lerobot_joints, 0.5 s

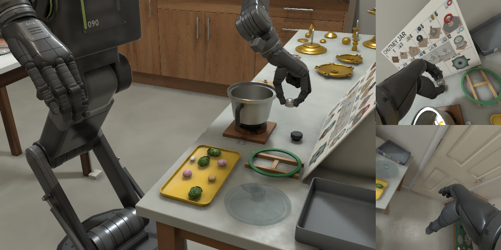R joints 51 76 -25 117 -107 86 -148, 425 -380 319, 0 0 -100, 100 0 0, 96, tips 15 -12 123, 21 106 124, 4 106 125, -13 107 122, -28 104 102. L joints 92 39 -104 98 51 -77 97, 549 203 153, 0 0 -100, -88 -47 0, 18, tips 16 -31 124, 24 -63 125, 6 -63 125, -10 -43 55, -22 -42 51. Torso joints 340. Base. Camera 991 -700 584, -59 67 -46, 76 65 -3
{"right_j1.pos": 50.5, "right_j2.pos": 76.1, "right_j3.pos": -24.9, "right_j4.pos": 117.4, "right_j5.pos": -107.3, "right_j6.pos": 86.1, "right_j7.pos": -147.6, "right_grip.pos": 100, "right_thumb_x.pos": 14.9, "right_thumb_y.pos": -12.0, "right_thumb_z.pos": 123.1, "right_index_x.pos": 21.1, "right_index_y.pos": 105.6, "right_index_z.pos": 124.2, "right_middle_x.pos": 4.0, "right_middle_y.pos": 106.3, "right_middle_z.pos": 125.3, "right_ring_x.pos": -12.5, "right_ring_y.pos": 106.7, "right_ring_z.pos": 121.6, "right_little_x.pos": -28.1, "right_little_y.pos": 104.4, "right_little_z.pos": 102.2, "left_j1.pos": 91.9, "left_j2.pos": 38.6, "left_j3.pos": -104.5, "left_j4.pos": 98.3, "left_j5.pos": 50.8, "left_j6.pos": -77.4, "left_j7.pos": 96.5, "left_grip.pos": 18, "left_thumb_x.pos": 15.8, "left_thumb_y.pos": -30.7, "left_thumb_z.pos": 123.9, "left_index_x.pos": 23.5, "left_index_y.pos": -63.3, "left_index_z.pos": 125.4, "left_middle_x.pos": 6.5, "left_middle_y.pos": -63.2, "left_middle_z.pos": 125.0, "left_ring_x.pos": -9.8, "left_ring_y.pos": -42.9, "left_ring_z.pos": 55.5, "left_little_x.pos": -21.9, "left_little_y.pos": -41.7, "left_little_z.pos": 50.6, "t1.pos": 339.5, "forward.pos": 0.0, "left.pos": 0.0, "turn_left.pos": 0.0}

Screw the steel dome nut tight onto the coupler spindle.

{"right_j1.pos": 50.5, "right_j2.pos": 76.0, "right_j3.pos": -25.0, "right_j4.pos": 117.3, "right_j5.pos": -107.4, "right_j6.pos": 86.2, "right_j7.pos": -147.6, "right_grip.pos": 100, "right_thumb_x.pos": 14.9, "right_thumb_y.pos": -12.0, "right_thumb_z.pos": 123.1, "right_index_x.pos": 21.1, "right_index_y.pos": 105.6, "right_index_z.pos": 124.3, "right_middle_x.pos": 3.9, "right_middle_y.pos": 106.3, "right_middle_z.pos": 125.3, "right_ring_x.pos": -12.6, "right_ring_y.pos": 106.7, "right_ring_z.pos": 121.6, "right_little_x.pos": -28.2, "right_little_y.pos": 104.3, "right_little_z.pos": 102.2, "left_j1.pos": 94.1, "left_j2.pos": 46.8, "left_j3.pos": -104.9, "left_j4.pos": 120.0, "left_j5.pos": 52.8, "left_j6.pos": -95.1, "left_j7.pos": 117.9, "left_grip.pos": 2, "left_thumb_x.pos": 15.8, "left_thumb_y.pos": -41.7, "left_thumb_z.pos": 120.9, "left_index_x.pos": 22.5, "left_index_y.pos": -57.3, "left_index_z.pos": 123.4, "left_middle_x.pos": 6.2, "left_middle_y.pos": -57.9, "left_middle_z.pos": 123.2, "left_ring_x.pos": -10.0, "left_ring_y.pos": -42.6, "left_ring_z.pos": 56.0, "left_little_x.pos": -21.1, "left_little_y.pos": -41.0, "left_little_z.pos": 51.3, "t1.pos": 339.6, "forward.pos": 0.0, "left.pos": 0.0, "turn_left.pos": 0.0}
